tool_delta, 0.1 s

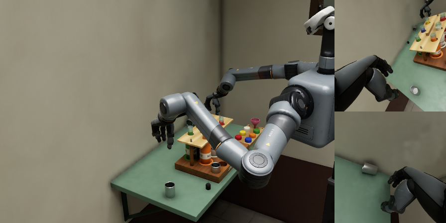R 214 877 1914, 0 100 0, -55 0 83, 56, tips 17 11 124, 27 83 125, 6 83 125, -13 40 66. L -44 691 1245, -1 100 -1, 45 0 -89, 50, tips 17 -14 123, 27 -79 124, 6 -80 125, -13 -40 66. Base. Camera 960, -2 41 91, 100 5 0

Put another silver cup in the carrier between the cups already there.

R488494500500500502499t500501500i500500500m500499500r500500500 L496507500500500499500t500500500i500500500m500500500r500500500 B504500513
